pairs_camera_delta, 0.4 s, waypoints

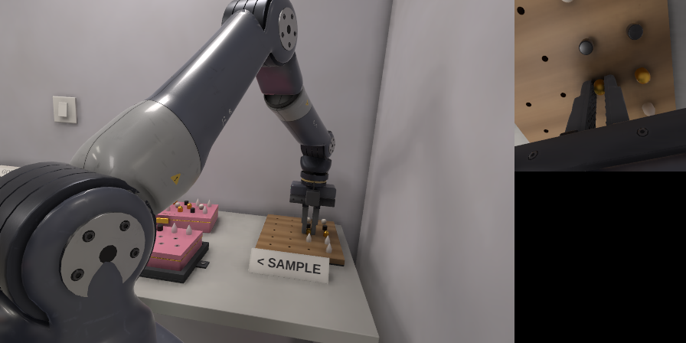R 135 150 751, -6 98 20, 98 9 -15, 13. Base. Camera 1174, 6 -98 -19

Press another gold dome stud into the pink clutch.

position x=+1 y=-17 z=-4 grip=-13 | base forward=+0 left=+0 turn_left=+0.0
